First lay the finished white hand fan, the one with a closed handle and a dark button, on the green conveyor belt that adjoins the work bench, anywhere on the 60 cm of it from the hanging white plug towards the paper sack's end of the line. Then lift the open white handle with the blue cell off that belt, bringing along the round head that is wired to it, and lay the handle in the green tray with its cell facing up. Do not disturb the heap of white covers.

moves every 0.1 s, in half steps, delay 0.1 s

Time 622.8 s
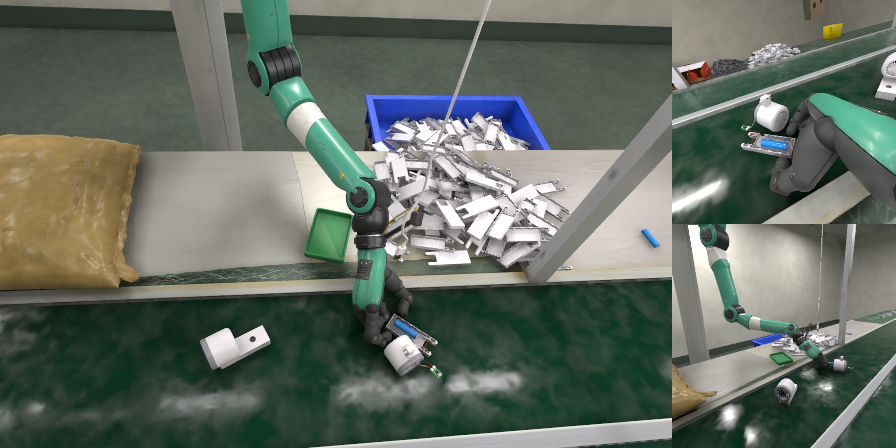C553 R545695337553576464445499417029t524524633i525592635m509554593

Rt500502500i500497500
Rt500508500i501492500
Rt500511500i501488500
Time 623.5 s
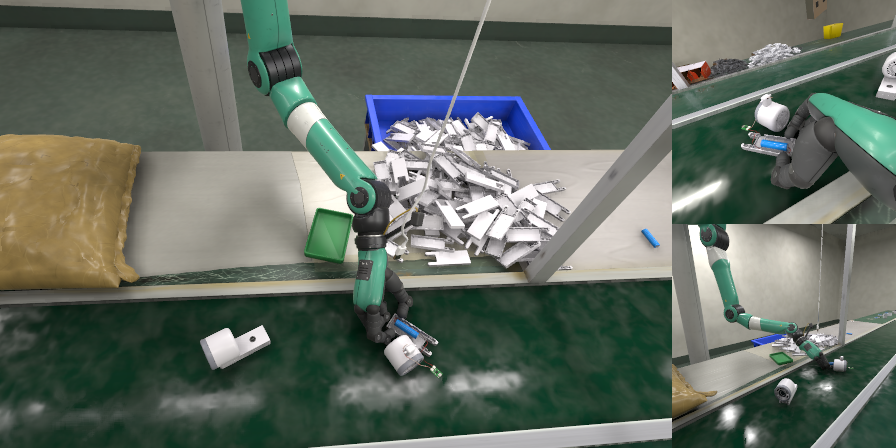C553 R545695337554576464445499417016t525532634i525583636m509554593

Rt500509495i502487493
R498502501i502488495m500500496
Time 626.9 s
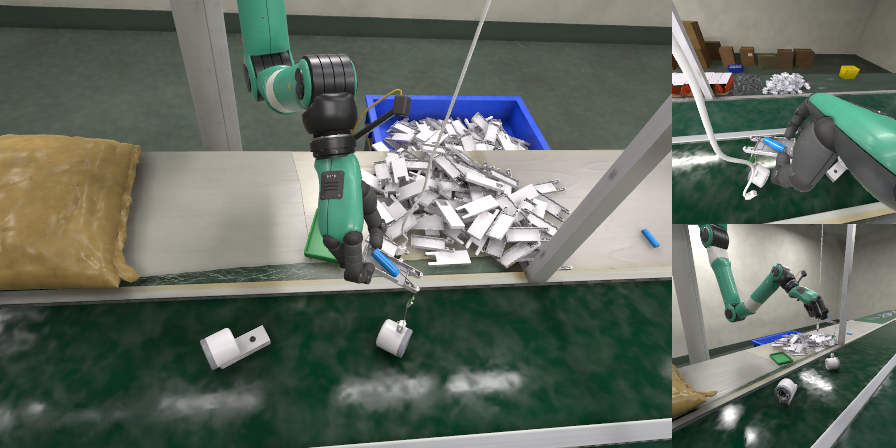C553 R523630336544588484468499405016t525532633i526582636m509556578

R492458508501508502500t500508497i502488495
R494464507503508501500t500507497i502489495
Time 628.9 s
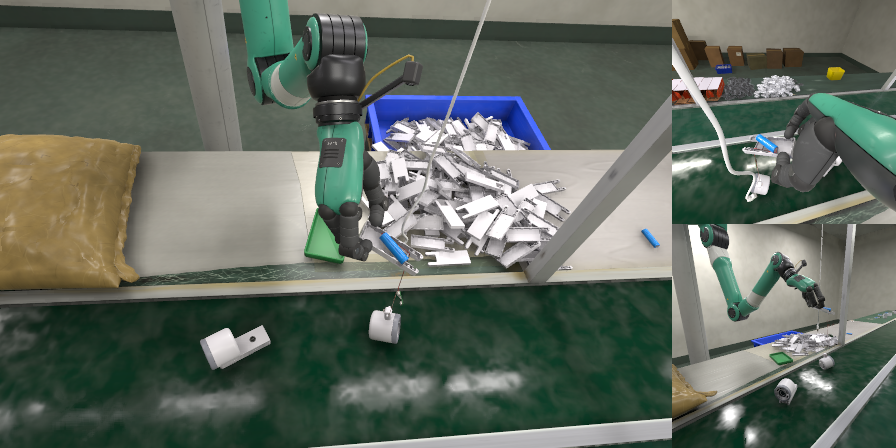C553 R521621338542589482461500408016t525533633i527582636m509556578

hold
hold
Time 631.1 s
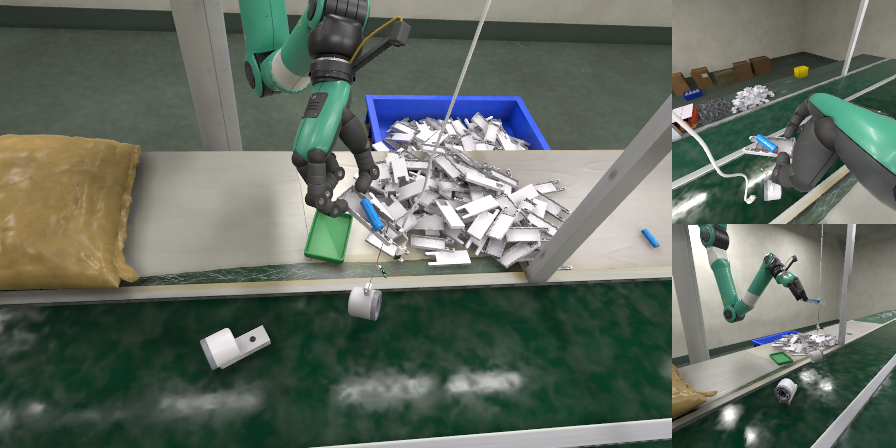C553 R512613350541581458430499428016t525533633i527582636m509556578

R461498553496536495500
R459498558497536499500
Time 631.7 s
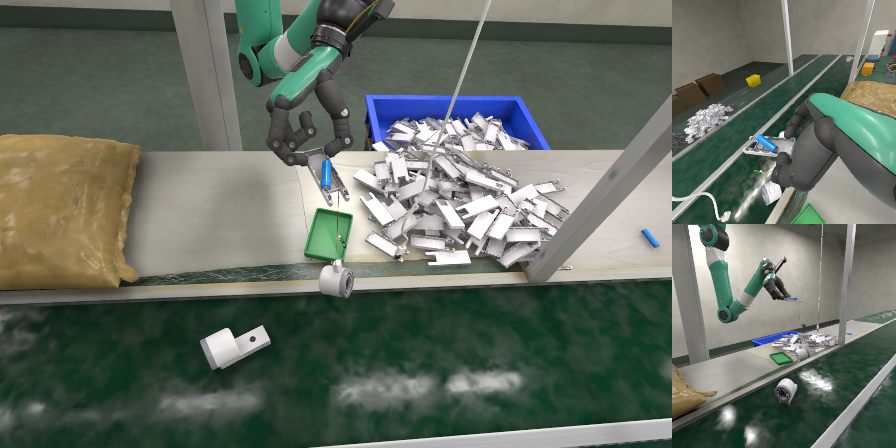C553 R498612370523577441407499463016t525533633i527582636m509556578

R444548569503530501500
R454574550504526500500
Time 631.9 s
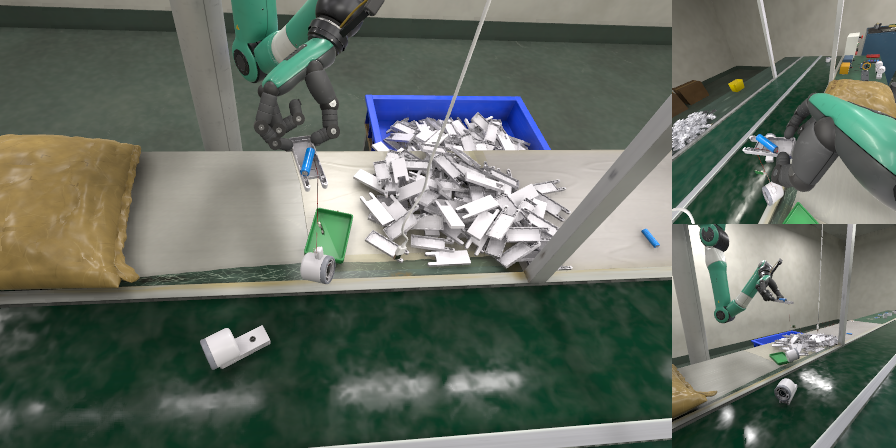C553 R491616378515577438403499474016t526533633i527582636m509556578

R470592532507522501500
R495602519509518501500
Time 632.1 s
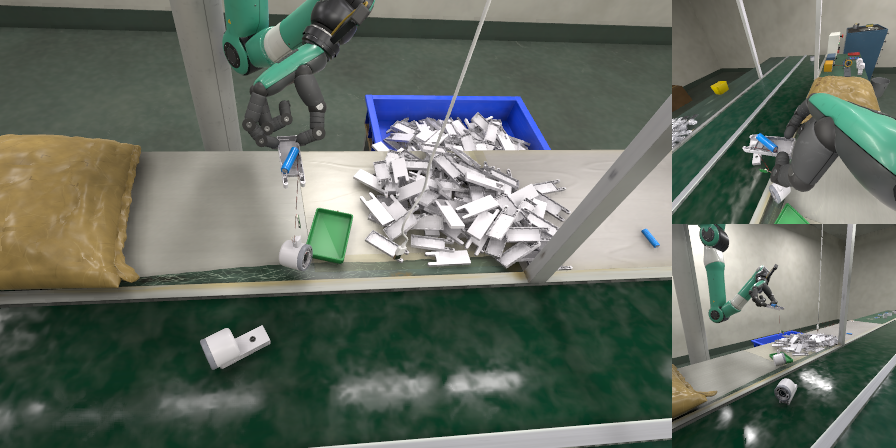C553 R486625383510578438401499483016t527532633i527582636m509556578

R516602513509514501500
R535600511506510500500
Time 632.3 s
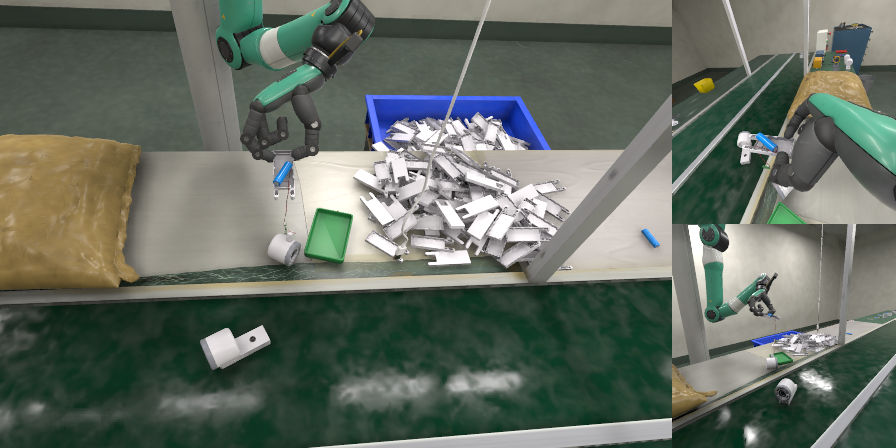C553 R487636385506580440401499490016t527532633i527582636m509556578

R548594517502506499500
R555588527
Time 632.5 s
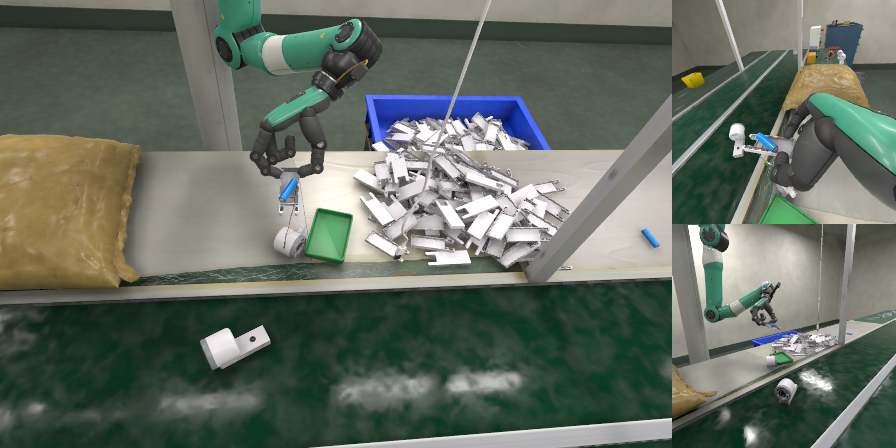C553 R491647386504580441400499493016t527532633i527582636m509556578

R553582534502498499500
R544570534
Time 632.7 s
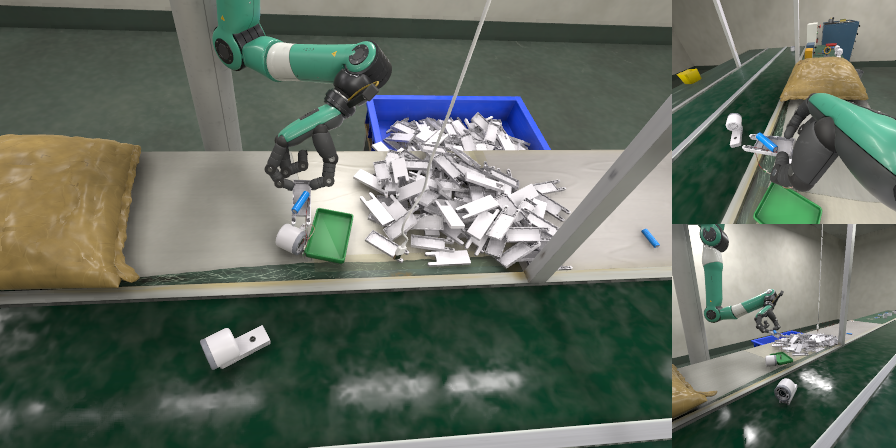C553 R497657390503580440400499494016t527532633i527582636m509556578

R533558527
R523540519
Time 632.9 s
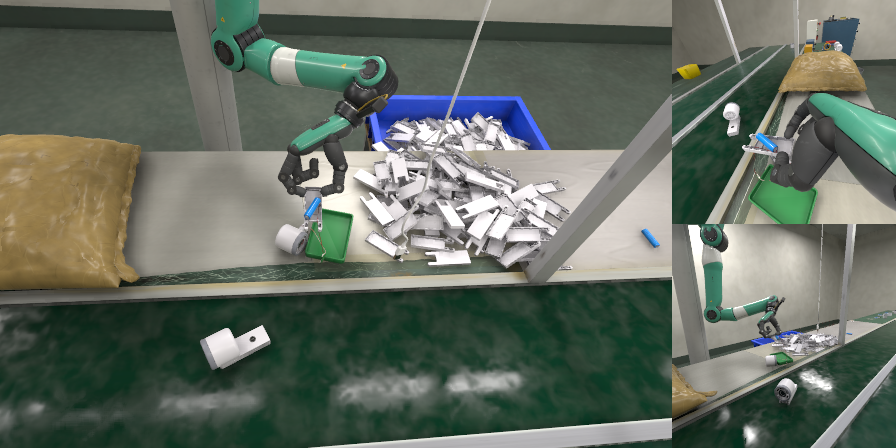C553 R501664393503580440400499493016t527532633i527582636m509556578

R515524511
R507512506
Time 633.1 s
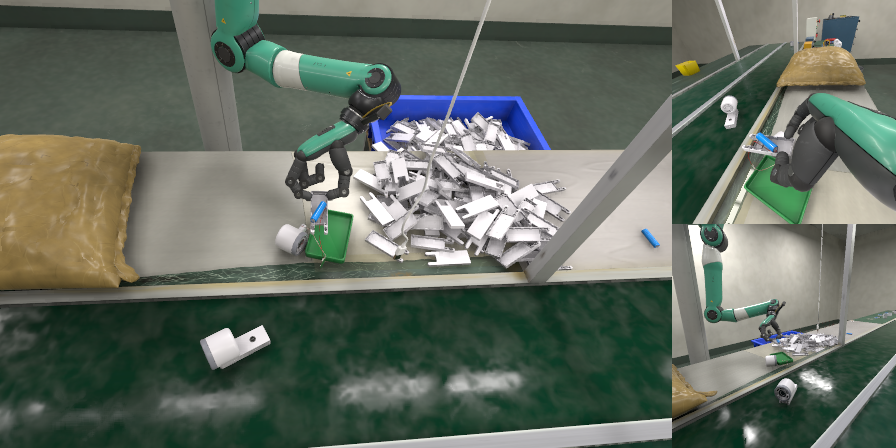C553 R504668395503580440400499493016t527532633i527582636m509556578

R503506501t501513495i502484492
Rt500509497i501488495m500500499
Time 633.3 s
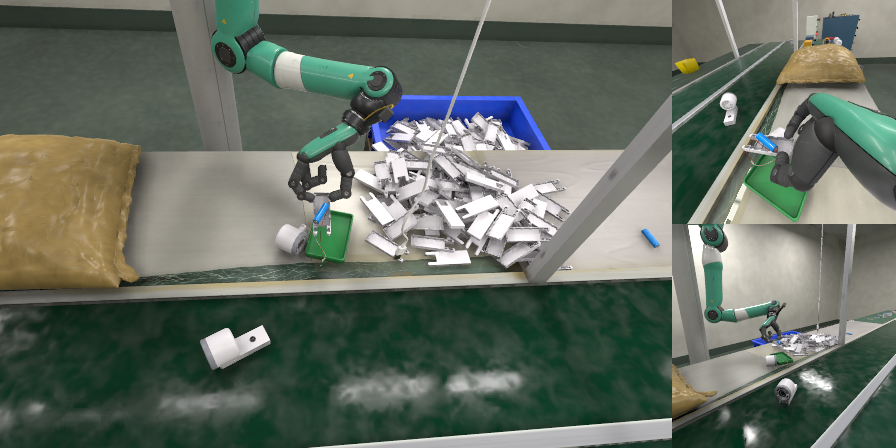C553 R504669395504581441400499493016t527532633i527582636m509556578

Rt500506498i500490496
hold
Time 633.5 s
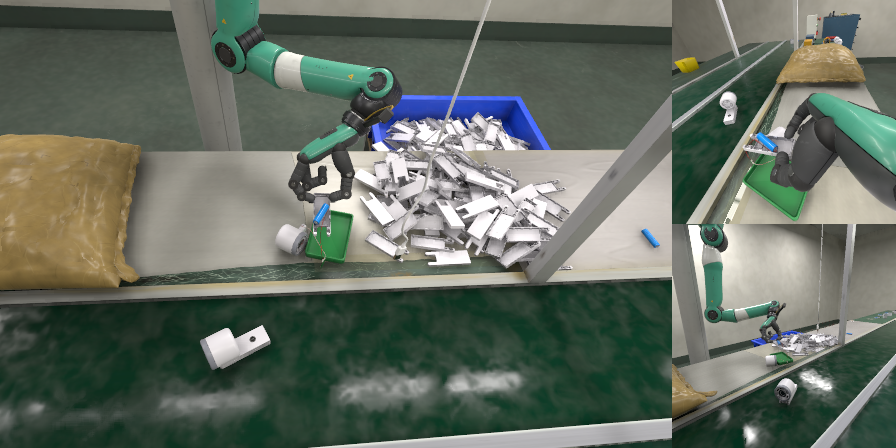C553 R504669395504581441400500493016t527532634i526582636m509556578

hold
hold
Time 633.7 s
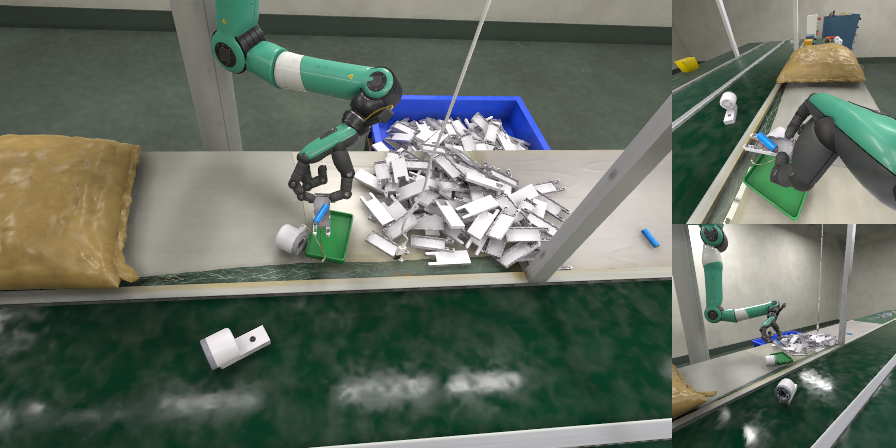C553 R504669395504581441400500493016t527532634i526582636m509556578

R511516506502502499500
R522534510504506500500
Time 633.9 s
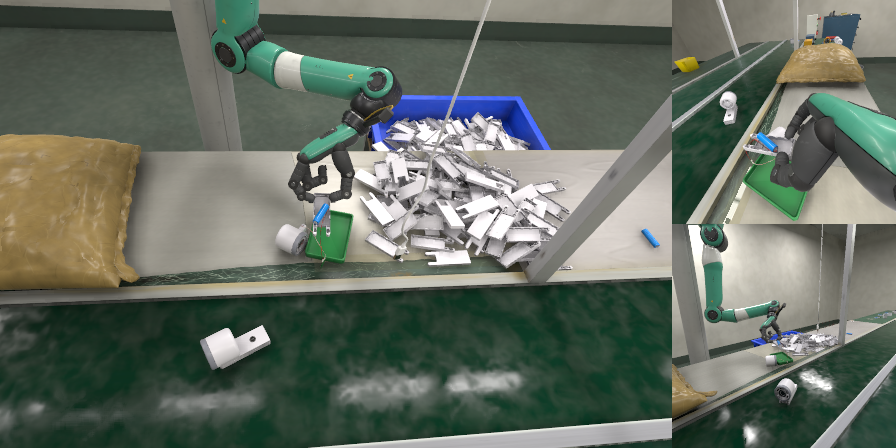C553 R504670395504581441400500493016t527532634i526582636m509556577

R531548513507510501500
R535556516509510501500t500508497i502489495m500500501
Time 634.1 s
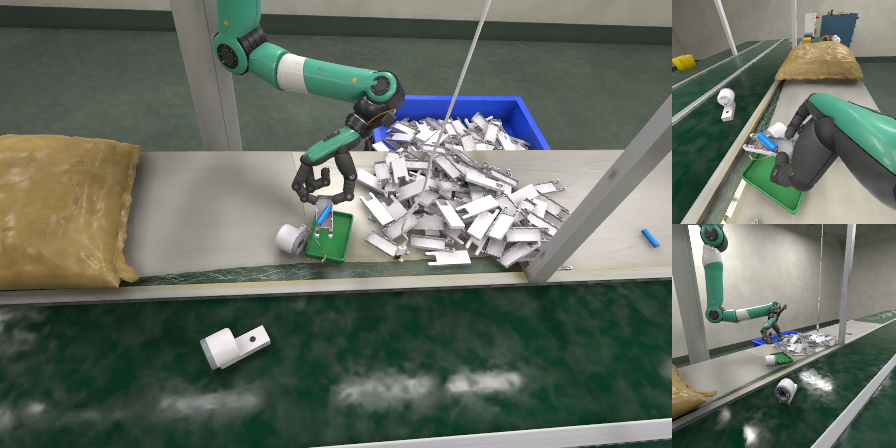C553 R507674397502582443400499496016t527532634i526582636m509556577

R530558514508508499500t500510496i502487494
R518554508506506500500t500512495i502485493
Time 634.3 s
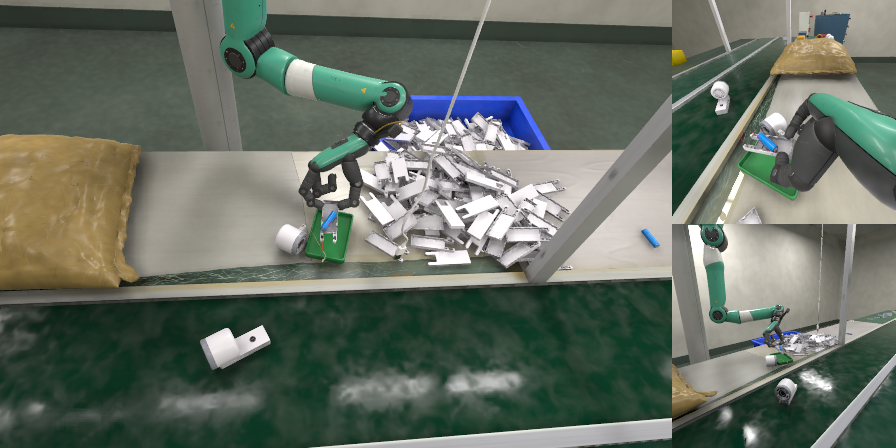C553 R511681398499583445400499500016t527532634i526582636m509556578

R510544502504504498500t500514494i503484492
R503534501t500516494i503482491
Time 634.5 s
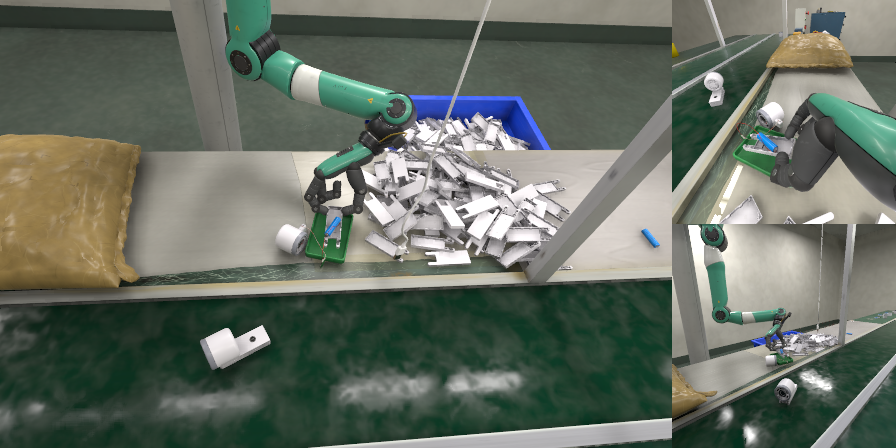C553 R513687399498584446400499502016t527532634i526582636m509556578

R499522498502500499500t501517493i504481490
R499514498t500515494i503483491
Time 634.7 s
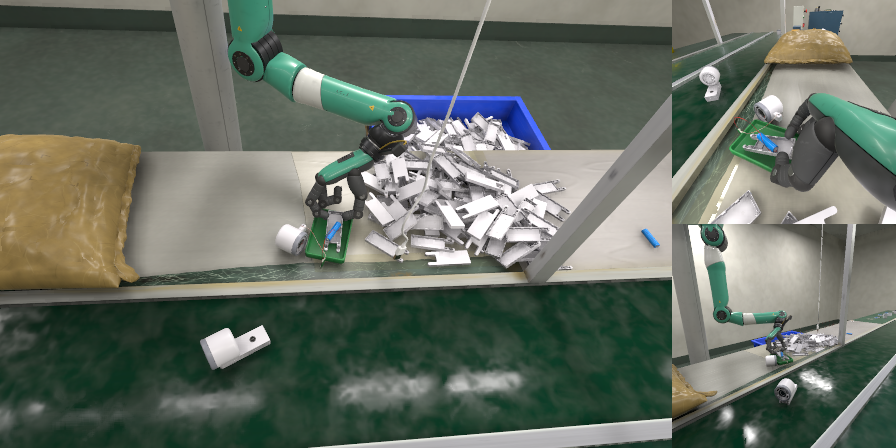C553 R513690399498584446400500502016t526532634i526582636m509556578

Rt500511496i502486494m500500499
Rt500507498i502490496
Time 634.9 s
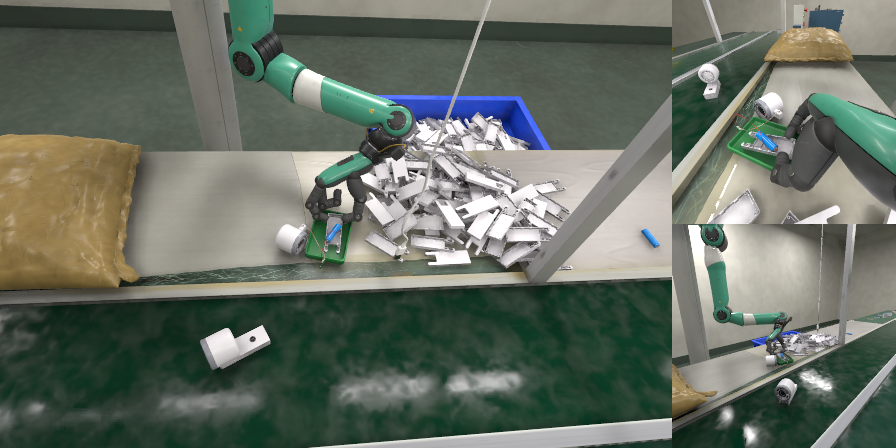C553 R513691399498585447400499502016t526532633i526581635m509556578

R499500498i502491496
Rt500506497
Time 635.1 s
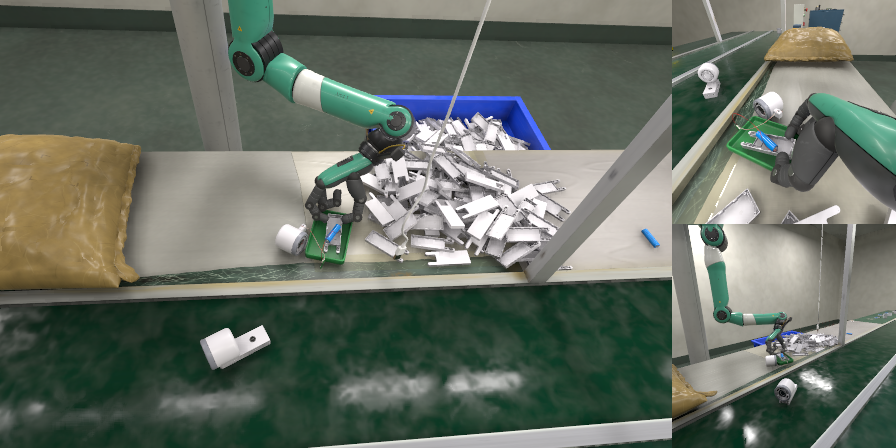C553 R513691399498585447400500502016t526532634i526581635m509556578

R500500500m500500501
hold
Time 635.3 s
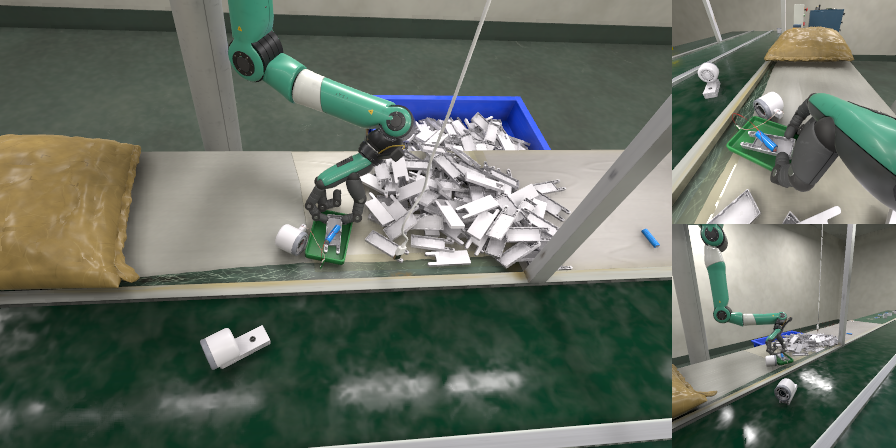C553 R513691399499585447400500502016t526532634i526582635m509556578

Rt500503499i501495498
R500498500t500500501i500499500m500500499
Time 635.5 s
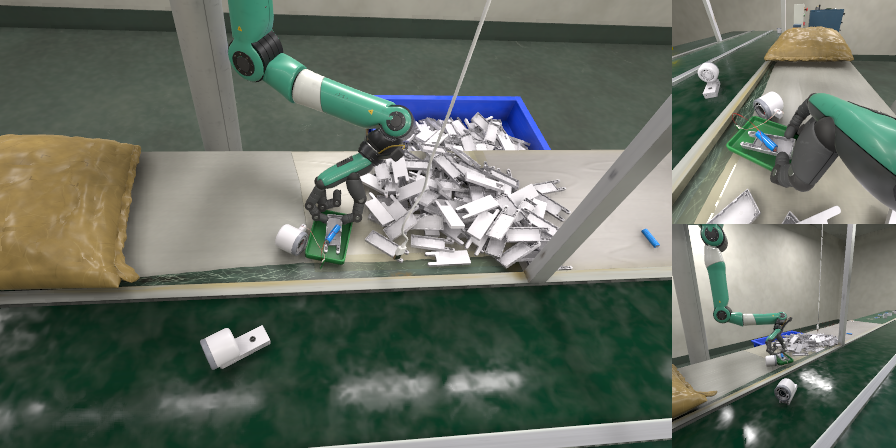C553 R513691399499585447400500502016t526532633i526582635m509556578

Rt500499500i500501500m500500499
Rt500498500i500501500
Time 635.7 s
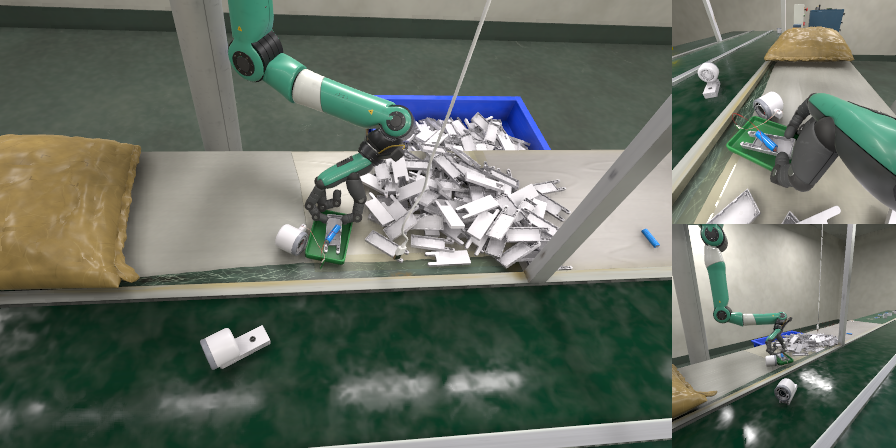C553 R513691399499585447400500502018t526531634i526583636m509556578

Rt500497500i500502500
Rt500497500i500502499
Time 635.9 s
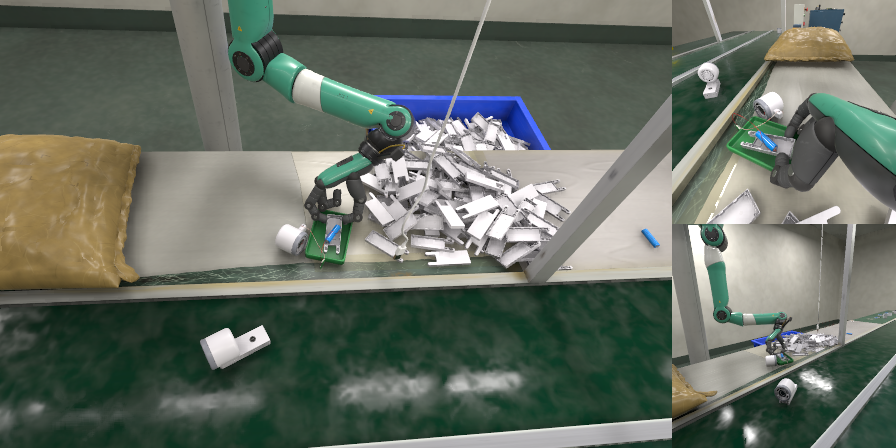C553 R513691399499585447400500502019t526530634i526584636m509556577

Rt499493500i499508499m500499506
Rt498493499i498506499m500499507
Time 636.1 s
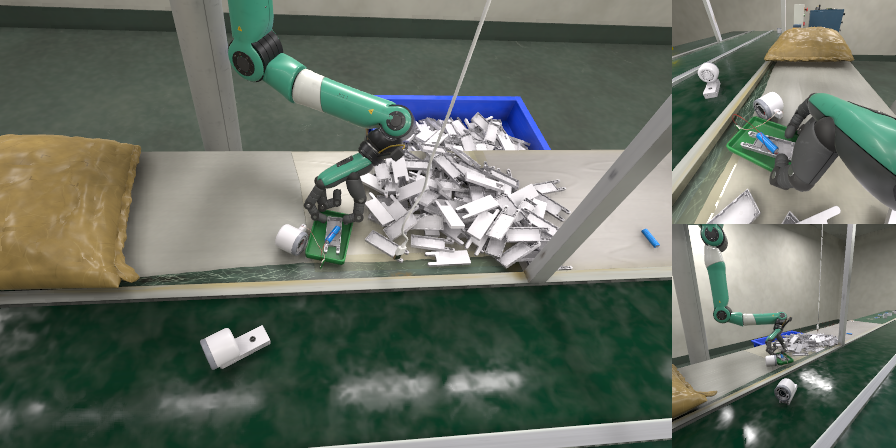C553 R513691399499585447400500502022t526528634i526585635m509556578

Ri499504500m500500507
Rt498497499m500500508
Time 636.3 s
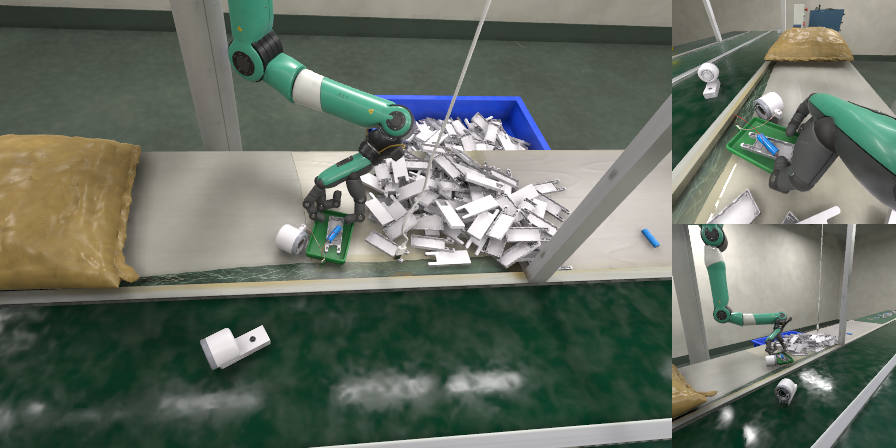C553 R513691399499585447400500502029t525523633i525590635m509555583

R500500500t499501500i500499500m500499509
Rt499505500i500497499m500499505
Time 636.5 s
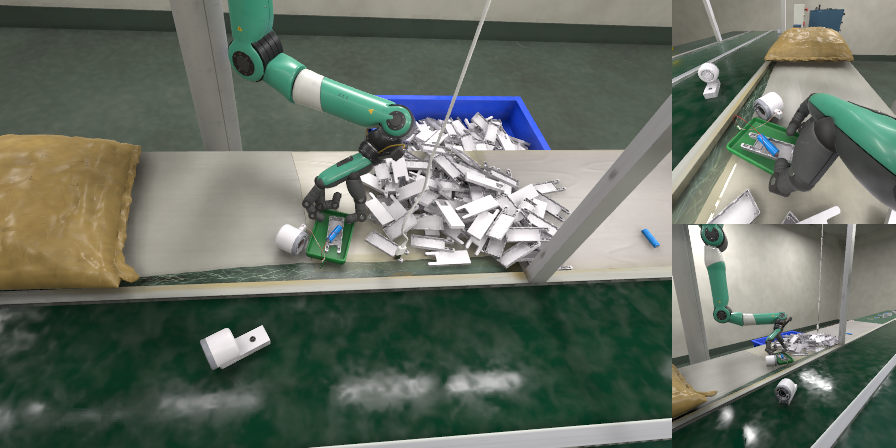C553 R513691399499585447400500502031t525522633i525590635m509555588

R500498500t500507500i501495499m500500497
R500496500t500503500i500501500m500500501
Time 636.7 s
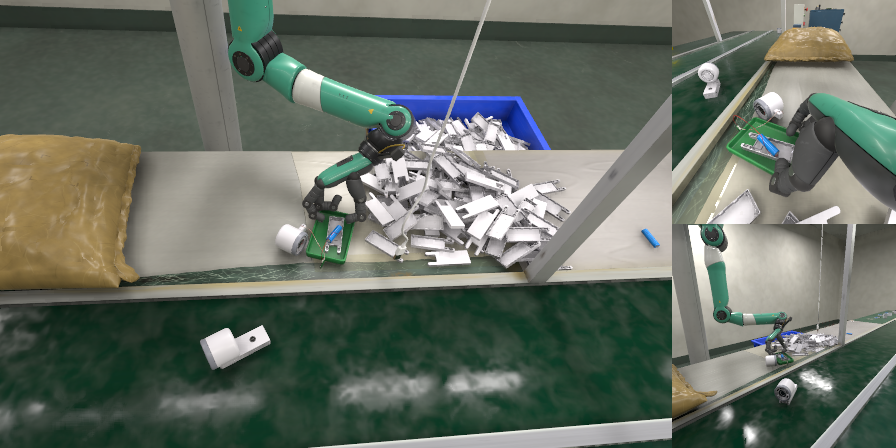C553 R513691399499585447400500502026t524525633i525588634m509554592

R500494500
R500494500t500498500
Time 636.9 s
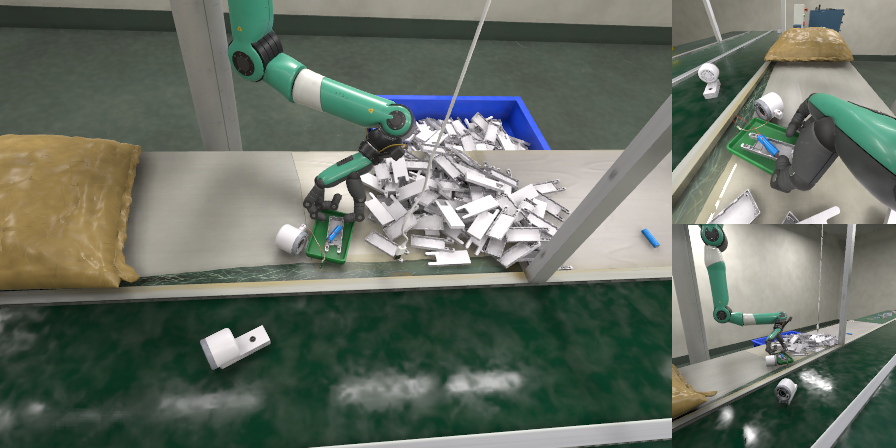C553 R513691399499585447400500502023t524527633i525588634m509554591

R500484500
R498468501499498498500
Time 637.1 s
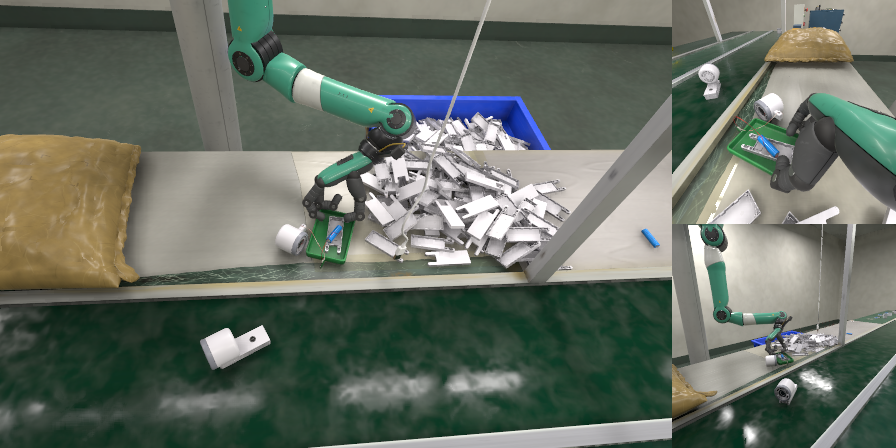C553 R513690399499585447400500502025t524526633i525590635m509554593

R500450504500490496500
R499440509501480493500
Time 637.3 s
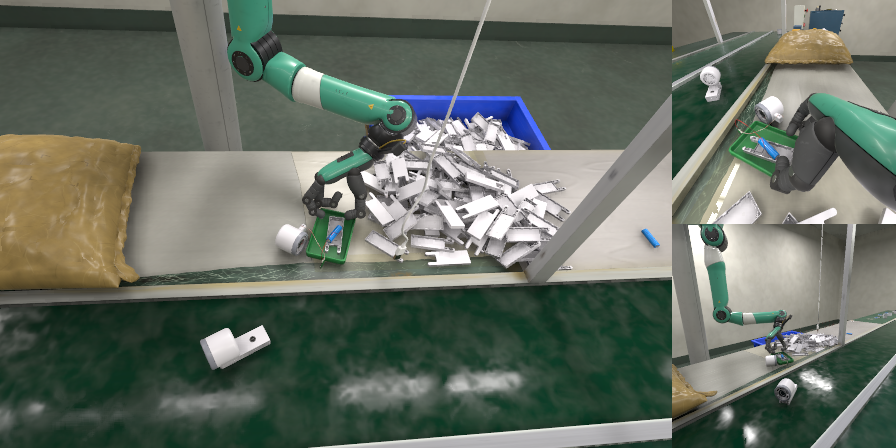C553 R513685399500585447400501501026t524526633i525590635m509554593

R496438512500474489500
R496440512500472489500
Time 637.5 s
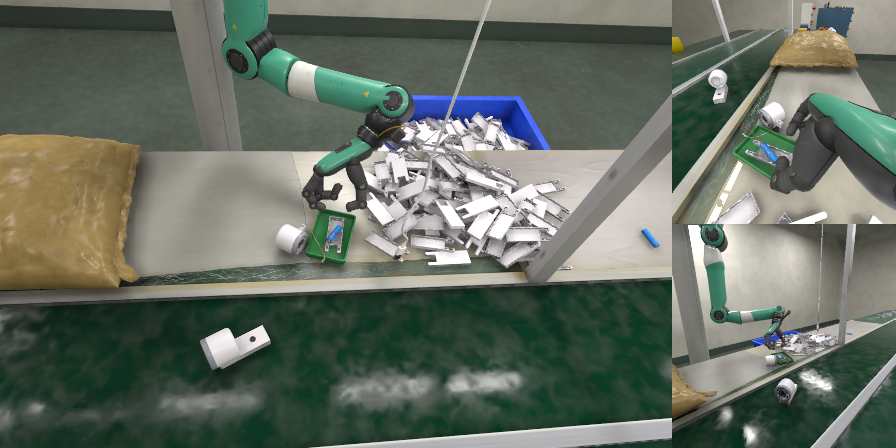C553 R513678400508585448400504492026t524526633i525590635m509554593

R498448510500476489500
R499462507501482491500
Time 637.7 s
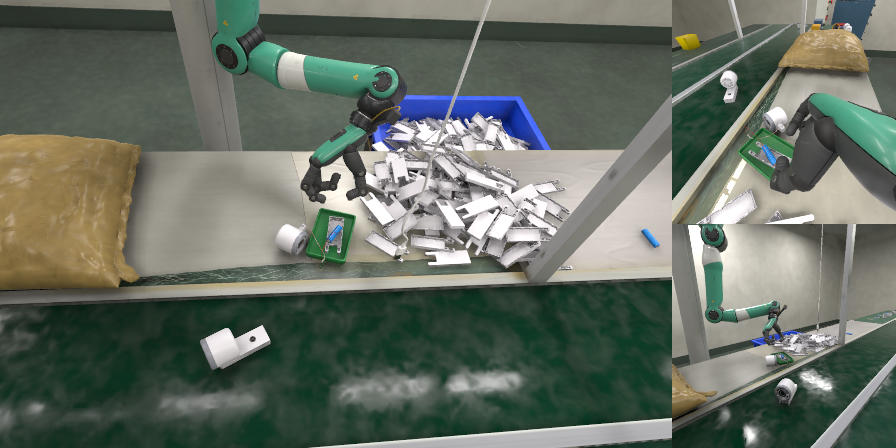C553 R513672402517585449402508482026t524526633i525590635m509554593

R500478504500488496500
R501490502
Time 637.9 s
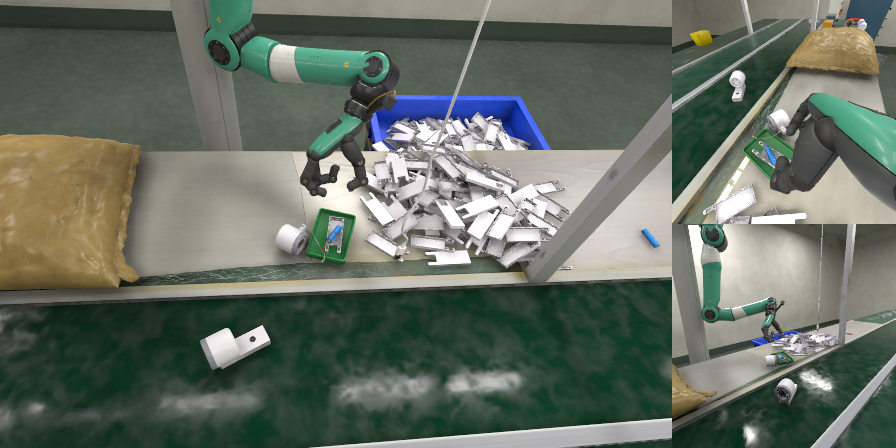C553 R513668402522584451404511476026t524526633i525590635m509554593

hold
hold
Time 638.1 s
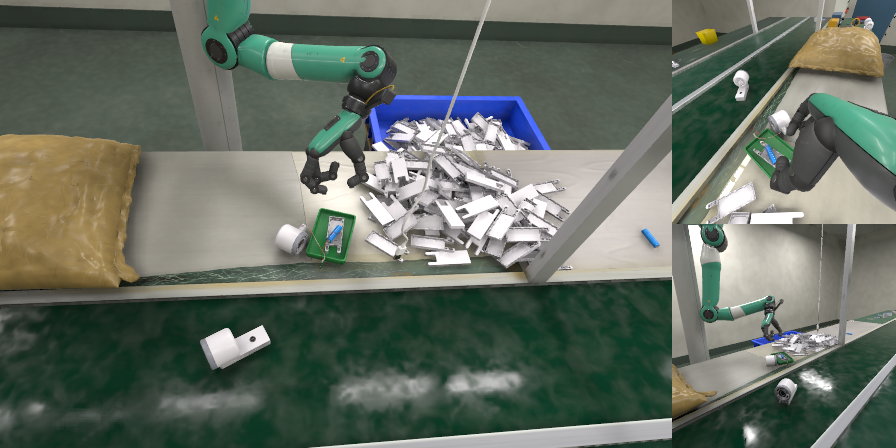C553 R513668403523584451404512475026t524526633i525590635m509554593

hold
hold
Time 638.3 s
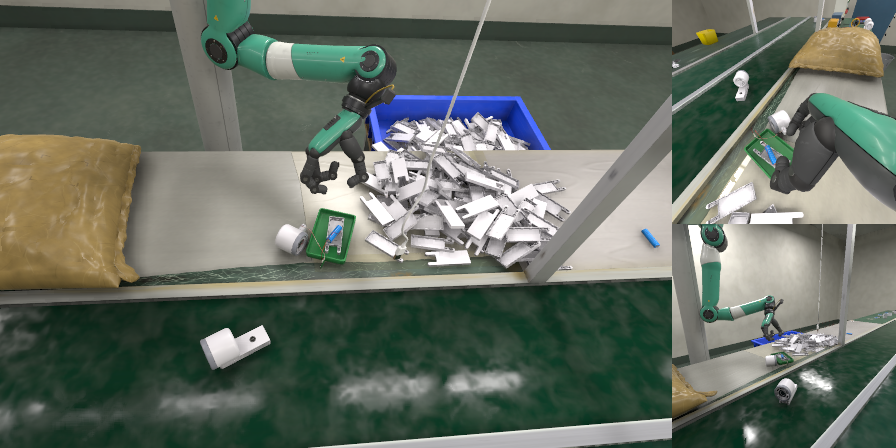C553 R513668403523584451404512475026t524526633i525590635m509554593

hold
hold
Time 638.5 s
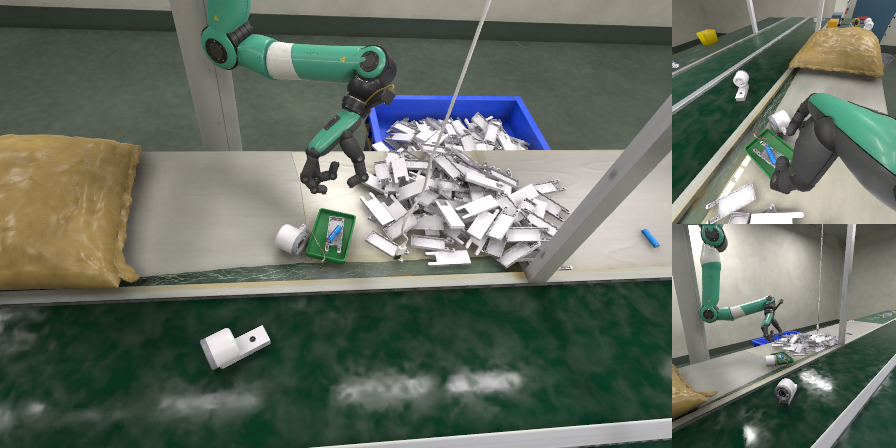C553 R513668403523584451404511475026t524526633i525590635m509554593

hold
hold
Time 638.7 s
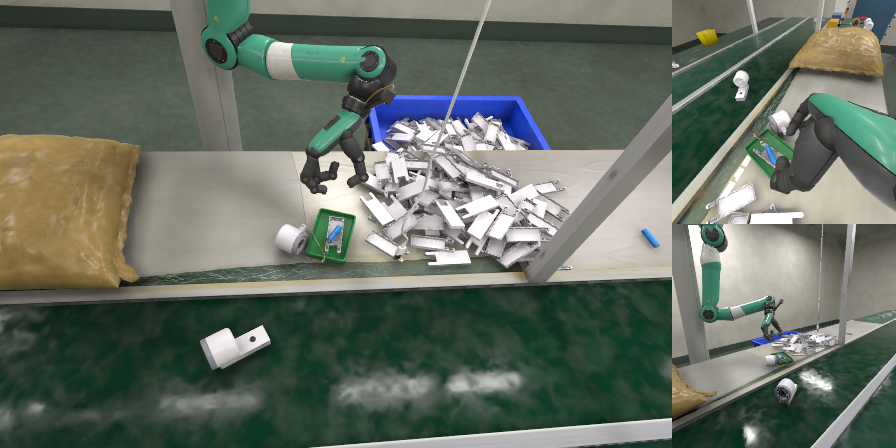C553 R513668403523584451404511475026t524526633i525590635m509554593

hold
hold
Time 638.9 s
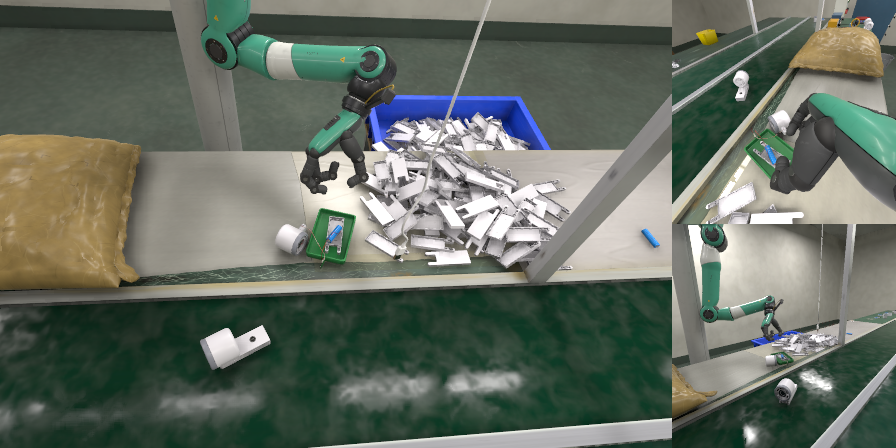C553 R513668403523584451404511475026t524526633i525590635m509554593

done
